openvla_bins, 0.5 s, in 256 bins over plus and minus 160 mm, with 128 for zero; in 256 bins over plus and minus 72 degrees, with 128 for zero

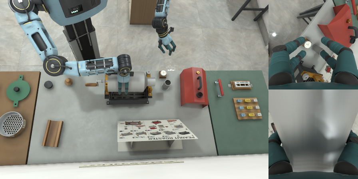R -65 -45 1042, -8 35 93, -2 -94 35, 112, tips 19 -67 129, 19 70 128, -19 70 128, -19 -67 129. L 227 -257 1187, 37 57 74, 65 41 -64, 34, tips 19 25 131, 19 -25 132, -19 -25 131, -19 25 131. Base. Camera 2026, 8 -35 -93

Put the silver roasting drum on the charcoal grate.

130 135 160 128 127 127 242 128 128 128 128 128 128 128 128 128 128 128 128 128 128 128 128 128 128 77 128 128 128 128 128 128 128 128 128 128 128 128 128 128 128
